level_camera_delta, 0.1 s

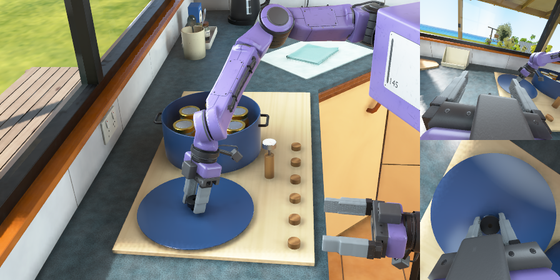R -90 778 999, -26 95 -17, -56 0 83, 40. L 175 605 698, -98 0 22, 22 0 98, 94. Base. Camera 817, -3 51 86, 100 6 0

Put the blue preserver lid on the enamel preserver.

R501488500500500500489 L500500500 B500500500
